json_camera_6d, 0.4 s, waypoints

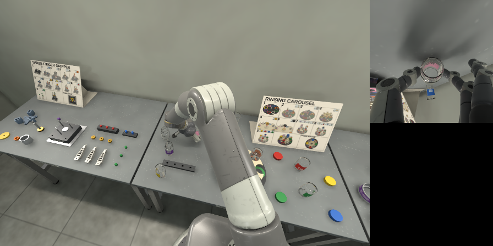R 72 60 1020, 46 28 84, -39 -79 48, 45, tips 0 -36 175, 30 96 176, 0 33 178, -30 106 172. Base. Camera 854, 0 -66 -75
{"arm": {"position": [0.072, 0.060, 1.020], "rotation": [-0.799, 0.546, 0.252, -0.389, -0.789, 0.476], "gripper": 0.045, "thumb": [0.000, -0.036, 0.175], "index": [0.030, 0.096, 0.176], "middle": [0.000, 0.033, 0.178], "ring": [-0.030, 0.106, 0.172]}, "base": [0.000, 0.000, 0.000]}

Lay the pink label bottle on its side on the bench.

{"arm": {"position": [0.076, 0.066, 1.039], "rotation": [-0.662, 0.666, 0.343, -0.510, -0.737, 0.444], "gripper": 0.031, "thumb": [0.000, -0.022, 0.172], "index": [0.030, 0.095, 0.176], "middle": [0.000, 0.011, 0.171], "ring": [-0.030, 0.108, 0.171]}, "base": [0.000, 0.000, 0.001]}
